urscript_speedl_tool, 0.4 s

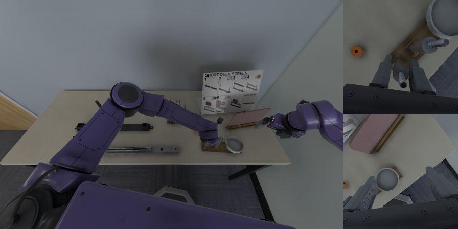R 449 465 267, 17 94 30, 87 0 -49, 94. L 218 618 294, 32 93 20, 53 0 -85, 35. Base. Camera 708, 0 79 61, 100 0 0

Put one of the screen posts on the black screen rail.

speedl(in_tool([0.000, 0.000, 0.000, 0.00, 0.00, 0.00]), a=5) # right
rq_move(0) # right
speedl(in_tool([0.017, 0.000, -0.039, 0.00, 0.00, 0.00]), a=5) # left
rq_move(217) # left
set_base([0.000, 0.000, 0.000])
